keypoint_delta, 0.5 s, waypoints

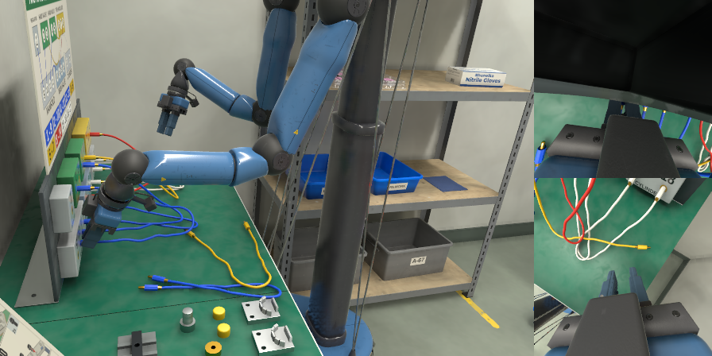R -319 467 1449, -24 89 -39, -85 0 53, 24. L -362 543 856, -49 86 11, -27 -28 92, 12. Base. Camera 613, 3 39 92, 100 -7 0

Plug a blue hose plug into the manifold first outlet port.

R501500500500499500500499500 L504498500497497512503504490 B500500500
